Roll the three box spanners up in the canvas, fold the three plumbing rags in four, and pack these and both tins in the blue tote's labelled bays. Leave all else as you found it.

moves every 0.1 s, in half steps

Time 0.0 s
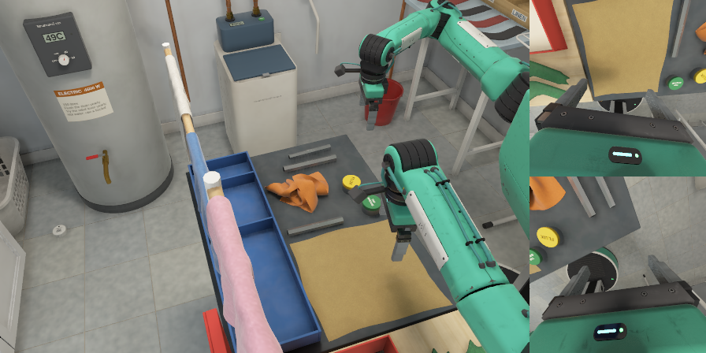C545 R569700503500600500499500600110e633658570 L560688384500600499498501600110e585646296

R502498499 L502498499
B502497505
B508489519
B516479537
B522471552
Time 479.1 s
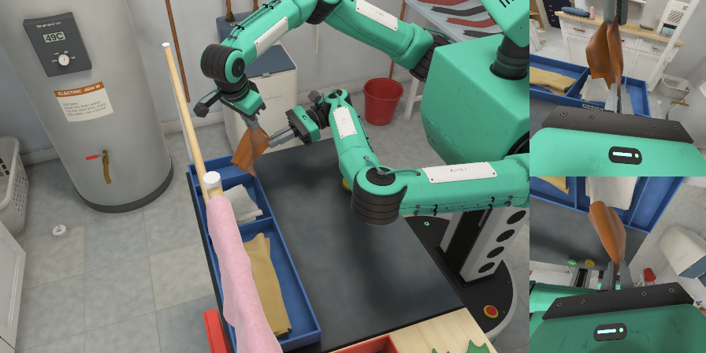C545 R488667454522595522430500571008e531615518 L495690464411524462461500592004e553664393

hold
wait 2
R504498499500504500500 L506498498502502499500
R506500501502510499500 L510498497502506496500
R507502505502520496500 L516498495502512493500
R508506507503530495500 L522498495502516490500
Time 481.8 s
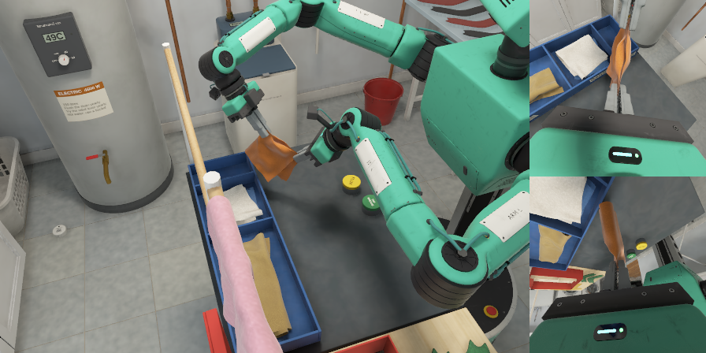C545 R496679461551580470550501586003e526634551 L514693451440573532549501587004e573658345

R508512504491532492500 L499498483490528488500
R507510502492532491500e505534545 L498496481488526489500
R506510501492532491500e507536543 L499496480487526487500
R507512502492532491500e510534544 L499498480489528486500
R507512502492532493500e514522543 L498498481489528486500
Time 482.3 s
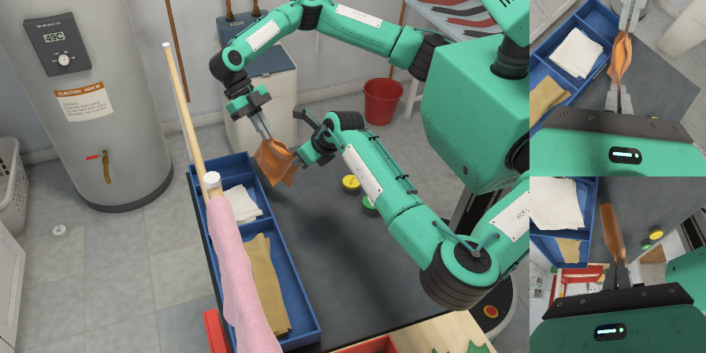C545 R497683462545573450574501568003e528643565 L513692446458583537569502572004e575656342

R506510501492532493500 L496496483490528488500
R506510501491532492500 L497496484488528489500
R506512501491532492500 L495498484487526487500
R506514501491532495500 L493500485484524490500
R506514501490532498500 L492500486484522493500
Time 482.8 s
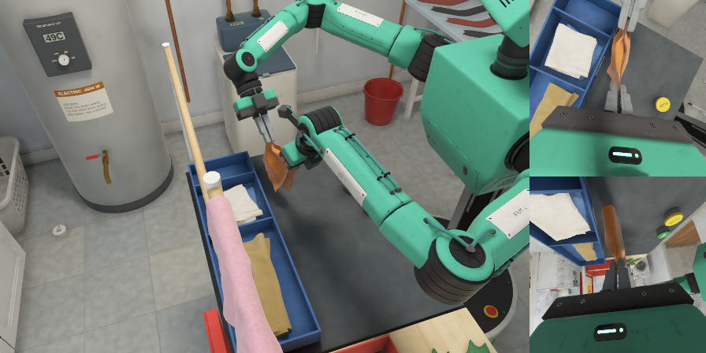C545 R498686462532566432590500543003e533647577 L511692442478591535585500553004e573655345

R506514501490532498500 L490498488484522493500
R504514499489532496500 L489498486484522493500
R504514499489532496500e521510532 L487498487484524493500
R504512499490530498500e520506528 L487498487484522493500
R503508500492522499500e515502519 L491498489486516496500
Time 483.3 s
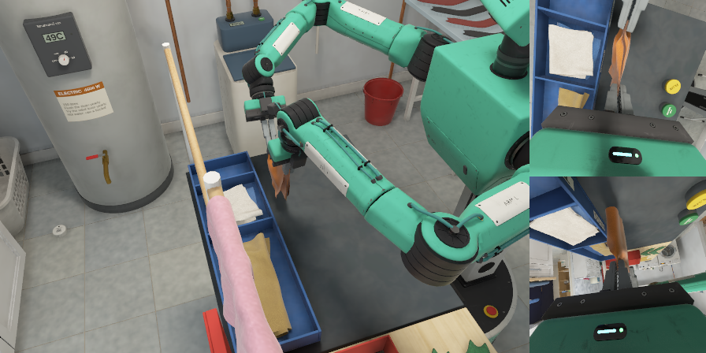C545 R499690462512558420599500515003e539650586 L507692439491597525594500534004e569652352

R503506500494514499500 L497500493493510498500
R503500497497508500500 L499498496497504500500
hold
hold
hold
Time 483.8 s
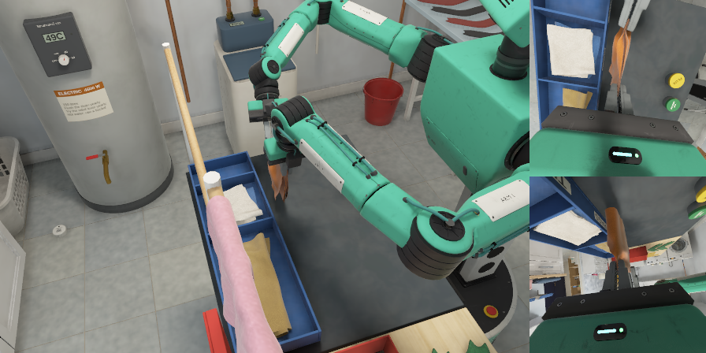C545 R499691462507555417600500508003e541650588 L506692438493597521596500530004e568651354

hold
hold
hold
hold
hold
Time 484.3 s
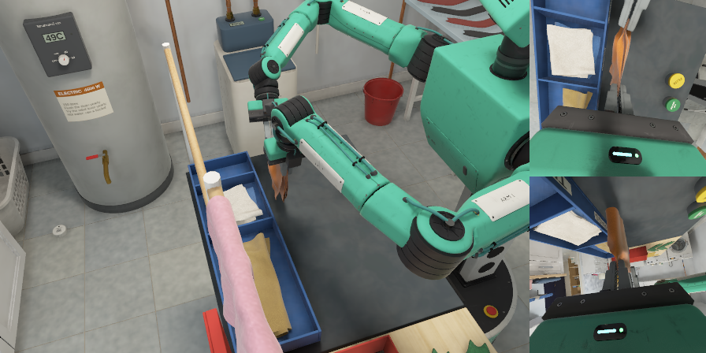C545 R499691462507555417600500508003e541650588 L506692438493597521596500530004e568651354

hold
hold
hold
R500500500503500500500 L500500497
R497504497 L497502497
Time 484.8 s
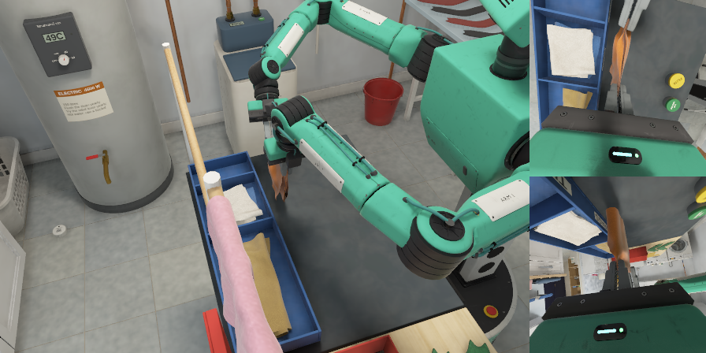C545 R499691462507556417600500508003e541650588 L506692438493597521596500530004e568651354

R493506495503502500500 L496506495
R493506495 L495506494
R495504497501502502500 L493506495
R495506497501502502500 L495506497
R495506497503502500500 L495506497500502500500
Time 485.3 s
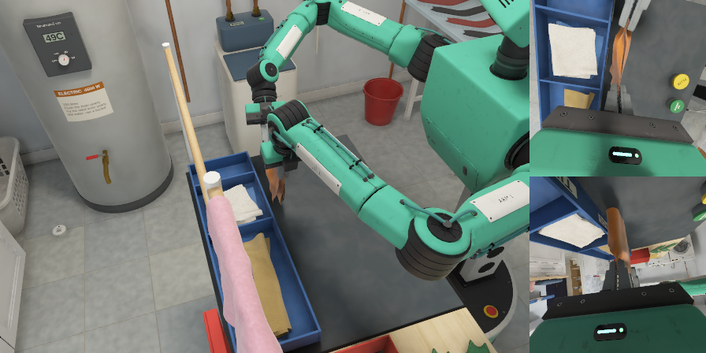C545 R496694461506557418600500507003e540650587 L504694437493597521596500530004e567653355

R493504495503502500500 L495504497
R493504495503502500500 L493504495e498496504
R495504497503502500500 L493504495e497498505
R495504497501502502500 L495504497
R492502496501504502500 L495504497
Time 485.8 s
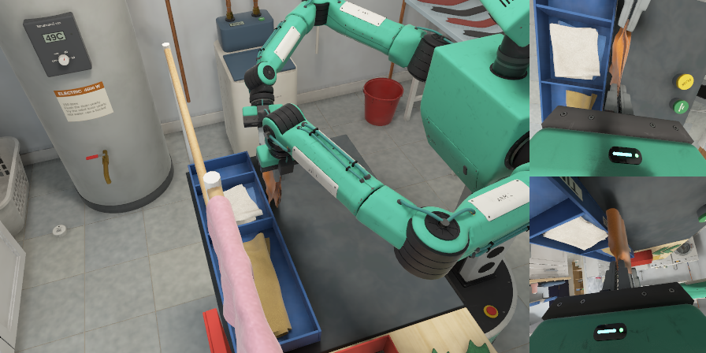C545 R494695461504558419600500505003e538649585 L502696436494597522596500529004e567653355

R492502496 L492502496
R492500496 L491500495
R492502496500502500500 L492500493
R491502495500504500500 L493500495
R492500496 L493500495
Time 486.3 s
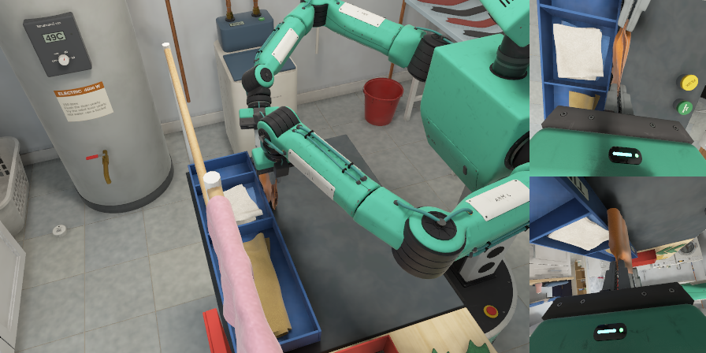C545 R491696460502559419600500503003e537650583 L499697435494597522596500529004e566654356

R492500496501502502500 L491500495
R493502495501504502500 L491500495
R492502496 L492500496
R492500496500502500500 L493500495
R492500496500502500500 L492500496
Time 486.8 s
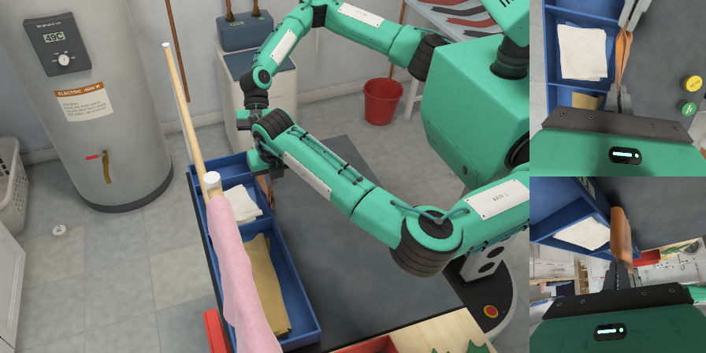C545 R488697459500559419600500500003e536650582 L496698434494597522596500529004e565654357

R492500496500504500500 L492500496
R492500496 L492500496
R492500496500504500500 L492502493
R492502496 L492502493
R492502496501504502500 L492502496
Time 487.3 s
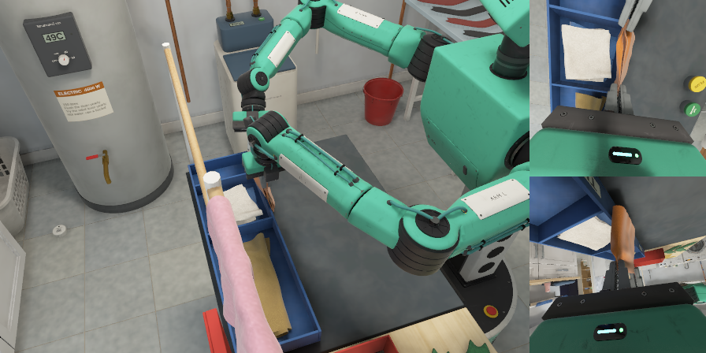C545 R486698458498559419600500498003e535650581 L493699433494597522596500529004e565655359

R492504496501504502500 L492502496
R492502496500504500500 L493504495
R493504495500504500500 L493504495
R493502495 L492504496
R492502496501504502500 L492502496
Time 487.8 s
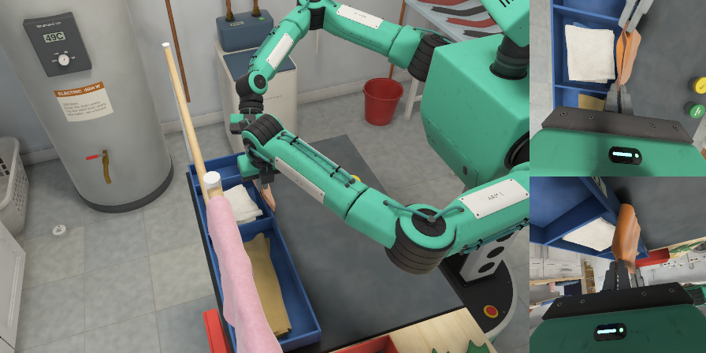C545 R483699457496559419600500494003e534650579 L490700433494597521596500529004e564656360

R492502496 L493502495
R492502496500504500500 L493502495
R492504496500504500500 L493504495
R493504498500504500500 L492504496
R495504497500504500500 L492504496
